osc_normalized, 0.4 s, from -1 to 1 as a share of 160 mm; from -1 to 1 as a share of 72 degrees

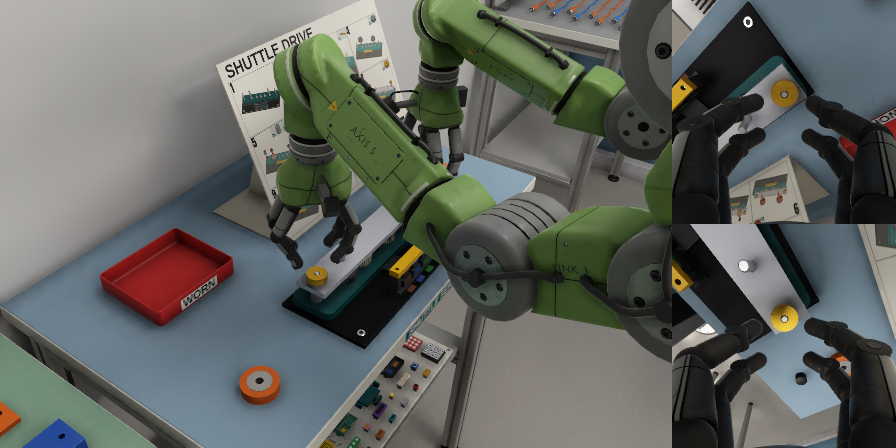R 461 -201 978, -1 1 -100, 85 -53 -1, 37, tips 18 -27 146, 18 26 146, -18 27 147, -18 -26 147. L 485 82 978, 0 0 -100, 64 77 0, 37, tips 19 27 146, 18 -26 147, -18 -26 147, -18 26 146. Base. Camera 75 637 1530, 45 -67 -59, -82 -57 2

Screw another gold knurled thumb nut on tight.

[0.086, -0.009, 0.002, 0.006, -0.006, 0.626, 0.42, 0.000, 0.000, 0.000, 0.000, 0.000, 0.000, 0.000, 0.000, 0.000, 0.000, 0.000, 0.000, 0.018, 0.081, -0.001, -0.006, -0.001, 0.639, 0.42, 0.000, 0.000, 0.000, 0.000, 0.000, 0.000, 0.000, 0.000, 0.000, 0.000, 0.000, 0.000, 0.000, 0.000, 0.000]
